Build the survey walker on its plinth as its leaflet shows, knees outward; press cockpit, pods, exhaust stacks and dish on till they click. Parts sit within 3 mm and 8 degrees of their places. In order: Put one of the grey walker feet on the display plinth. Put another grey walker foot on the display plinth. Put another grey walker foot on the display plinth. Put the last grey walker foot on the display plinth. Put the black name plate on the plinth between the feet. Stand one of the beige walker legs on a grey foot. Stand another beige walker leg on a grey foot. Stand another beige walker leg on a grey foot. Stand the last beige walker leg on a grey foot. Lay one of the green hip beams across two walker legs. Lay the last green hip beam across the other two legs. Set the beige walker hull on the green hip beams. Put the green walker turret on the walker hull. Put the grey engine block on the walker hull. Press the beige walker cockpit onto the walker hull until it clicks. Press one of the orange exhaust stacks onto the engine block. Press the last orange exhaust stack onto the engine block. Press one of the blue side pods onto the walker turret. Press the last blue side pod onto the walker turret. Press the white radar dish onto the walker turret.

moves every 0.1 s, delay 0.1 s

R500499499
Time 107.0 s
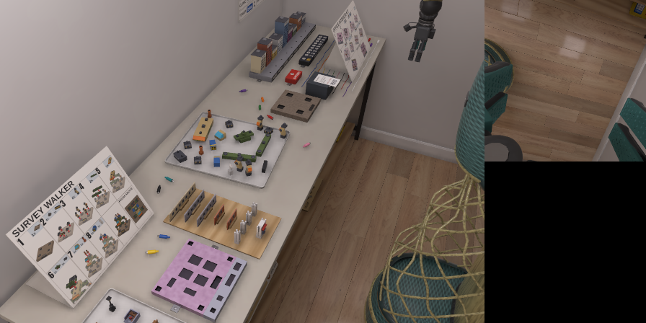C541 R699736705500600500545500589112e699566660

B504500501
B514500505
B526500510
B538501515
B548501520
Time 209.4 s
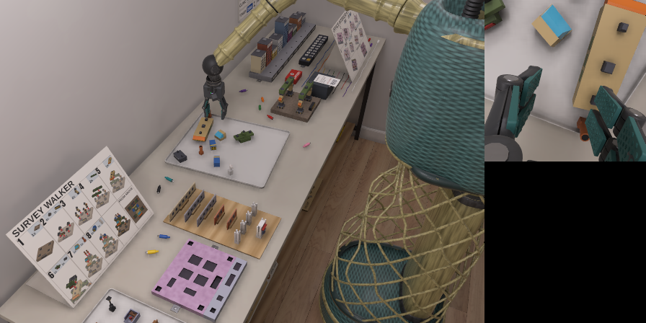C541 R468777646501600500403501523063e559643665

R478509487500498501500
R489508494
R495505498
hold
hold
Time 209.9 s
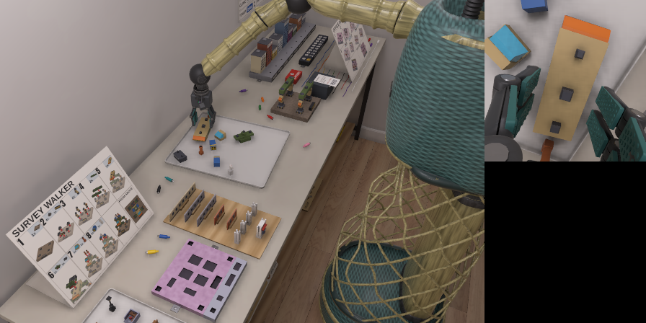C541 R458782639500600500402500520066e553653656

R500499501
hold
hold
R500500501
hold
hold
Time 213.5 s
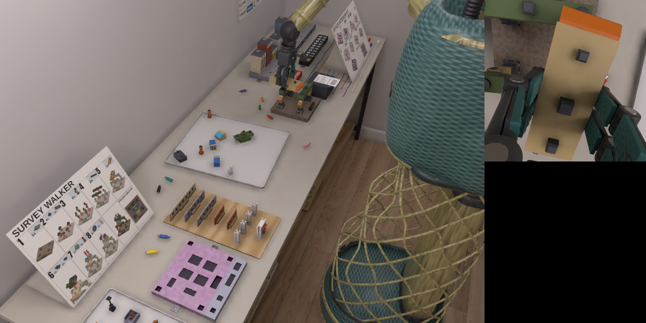C541 R551755684499600500443500418056e635617713

R526497512500491499500
R521501510501492499500
R516505507500494500500
R510507504500496500500e510508504
R505506502e503506502
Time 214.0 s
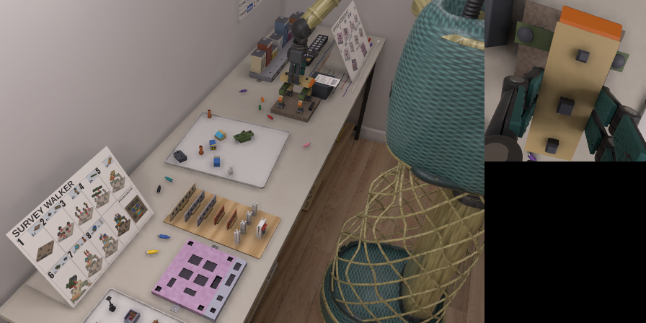C541 R563756689499600500455499411056e650620716

R502503500
hold
R500498499
hold
hold
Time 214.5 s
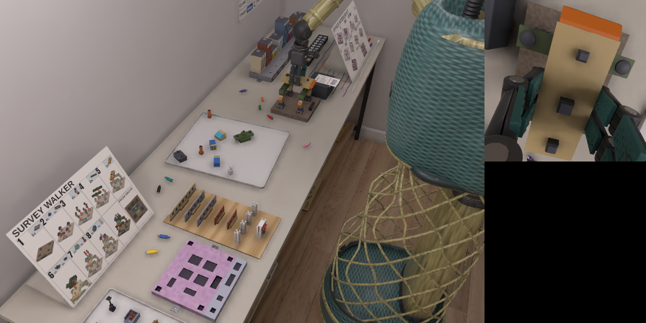C541 R564757690499600500456500410056e651621717

hold
R500499499
R500499498
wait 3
R500500500
R500502500501500499500
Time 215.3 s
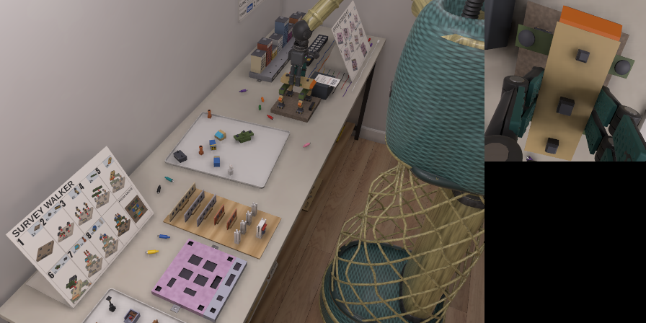C541 R563758690499600500456500410056e651621717

R499504499
R499505499
R500506499
R501507499
R500504499
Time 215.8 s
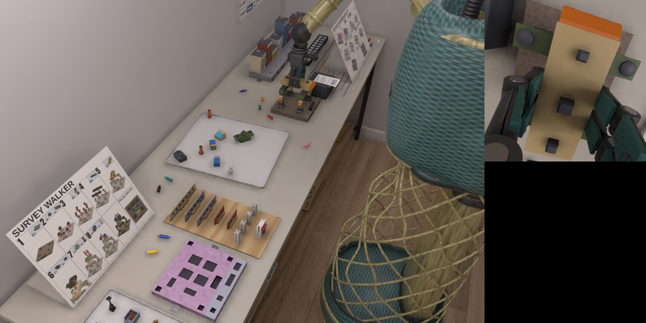C541 R563761690500600501456501410056e647621716

hold
hold
hold
R500501499500500500510
hold
hold
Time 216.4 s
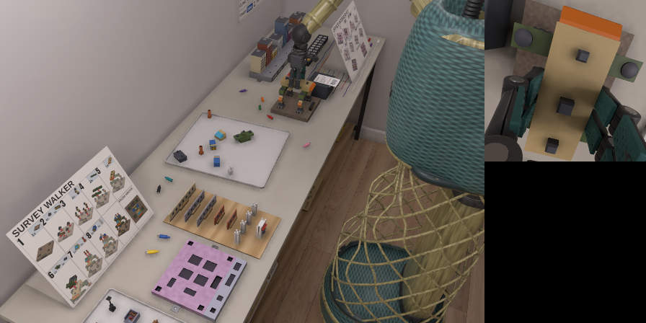C541 R563761690500600501456501410056e647622716

hold
R500497500
R500488499
R499479497500499500500e511494500
R490473488500495500497e503490498
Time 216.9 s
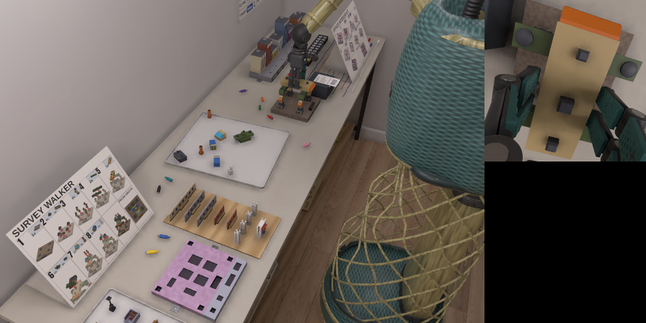C541 R563758690500600501456501410066e650620716

R479473477500491500494e484486493
R468487466500487500500e460485488
R463503460500484500497e444492484
R461513458500483499500e438499482
R462517460500484500496e439506480
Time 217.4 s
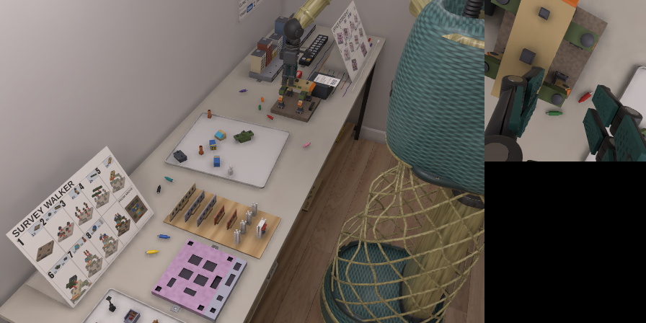C541 R551751676500600501474501403057e634615712

R464519460499484501500e443508479
R463520460499484501497e446511478
R463520460500484501500e448514476
R462520460500483501496e451516475
R462519460499483501500e454516474
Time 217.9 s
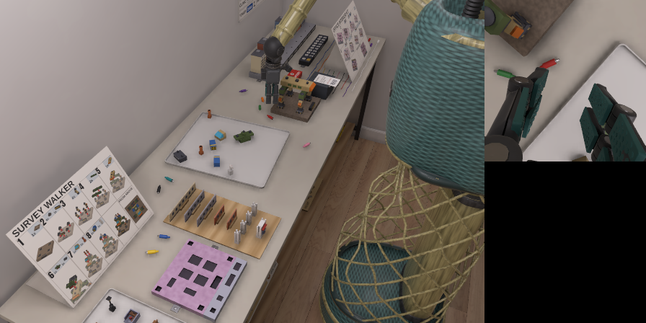C541 R530762655501600501504501400050e603619700

R463519460499484501497e456519473
R464520461500484501500e458520471
R464519462500484501500e462522472
R469516467499487501500
R476513474499490501497
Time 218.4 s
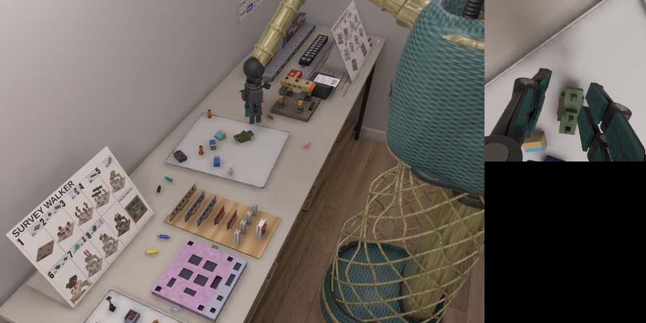C541 R510773633500600500535500406043e578630684

R485511484500493501500
R492508492500496501500
R496504497
hold
R500500500500500500500
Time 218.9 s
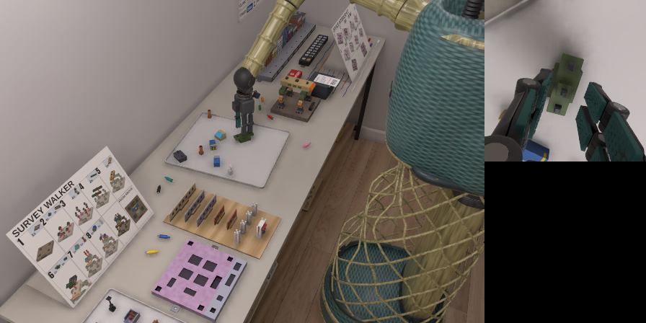C541 R502778625500600500545500411040e570636678

hold
R500501500
R500509501
R501518501e497515500
R500522501e496518499
R500519500500500501460
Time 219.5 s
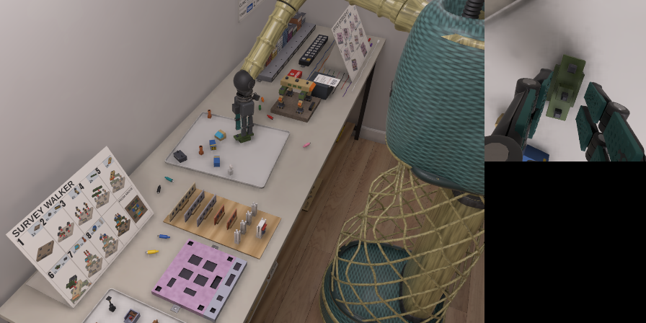C541 R502782625500600500545500411040e569639677

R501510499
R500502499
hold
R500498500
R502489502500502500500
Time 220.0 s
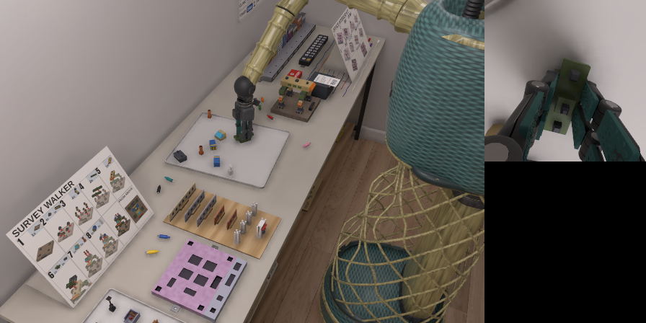C541 R502787625499600500545500411027e568642677

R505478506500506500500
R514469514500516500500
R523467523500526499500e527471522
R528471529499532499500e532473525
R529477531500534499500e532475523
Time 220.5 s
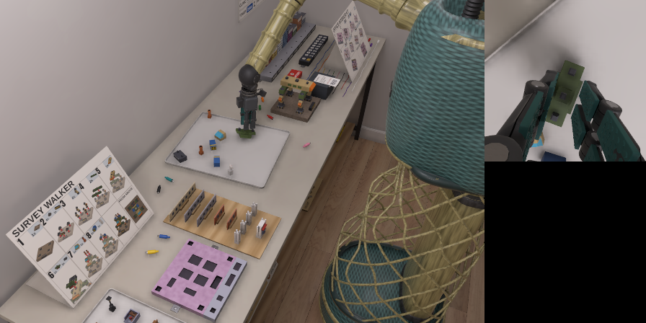C541 R508775631499600500524500403027e576631682

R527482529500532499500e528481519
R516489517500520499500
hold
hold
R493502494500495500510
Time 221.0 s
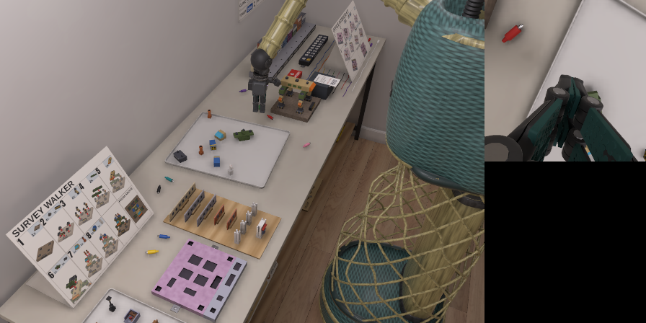C541 R518767643499600499481499402000e587623690

R486504487500488500526
R477511479500481500500
R470517474501476500523e471522480
R471519475501477500500
R477516479500481500504
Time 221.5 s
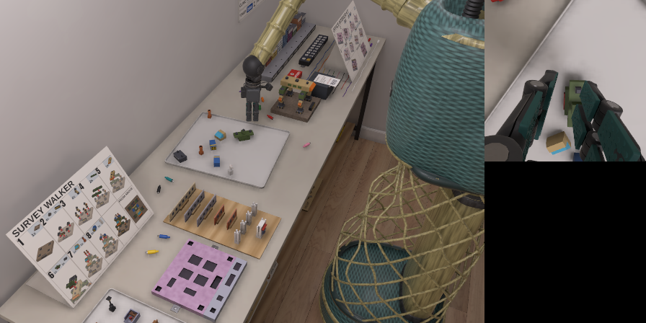C541 R509772635500600500507500400036e578629684

R486512487500487500500
R493508494500493501500
R497504496
hold
hold
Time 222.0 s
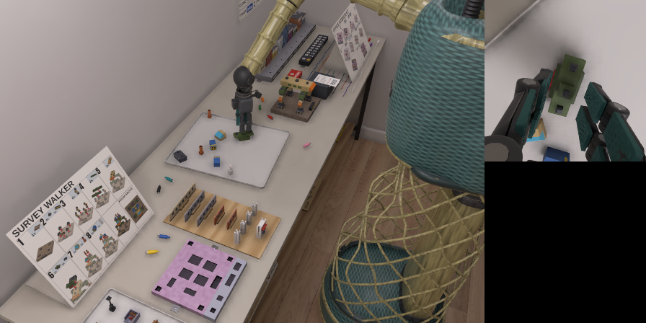C541 R502778628500600500528500404040e571635678

hold
R500499501
R500501501
R501510500
R501518500
R501521500e497517500
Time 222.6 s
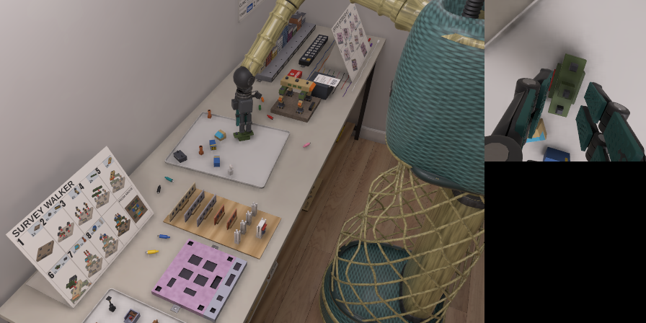C541 R502779628499600500528500404040e570636678

R501518500500500500460e498517501
R500510500e498508499
Re499501499
hold
R501498500500501500500
